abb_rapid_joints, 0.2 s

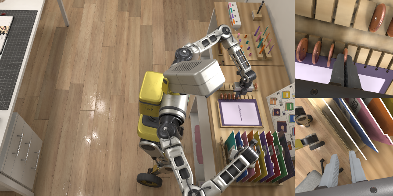R joints 108 64 -100 116 -74 82 -28, 395 -225 1046, 4 21 -98, 98 -19 0, 20. L joints 91 54 -116 99 -93 65 147, 435 285 851, 0 0 -100, 98 21 0, 3. Torso joints 435. Base. Camera 46 -707 2310, -10 50 -86, 98 22 1
T_ROB_R: MoveAbsJ [108.5,63.8,-99.6,115.8,-74.1,82.0,-27.5], vmax, fine, tool0;
T_ROB_R: g_MoveTo 20.1;
T_ROB_L: MoveAbsJ [91.2,54.5,-116.4,98.8,-93.5,65.0,147.3], vmax, fine, tool0;
T_ROB_L: g_MoveTo 3.1;
Set_torso [434.8];
Set_base [0.0,0.0,0.0];

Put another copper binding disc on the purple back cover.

T_ROB_R: MoveAbsJ [108.3,63.4,-99.6,115.3,-74.1,82.0,-27.7], vmax, fine, tool0;
T_ROB_L: MoveAbsJ [88.4,53.2,-116.7,96.4,-94.3,62.5,146.8], vmax, fine, tool0;
T_ROB_L: g_MoveTo 0.2;
Set_base [0.0,0.1,0.0];
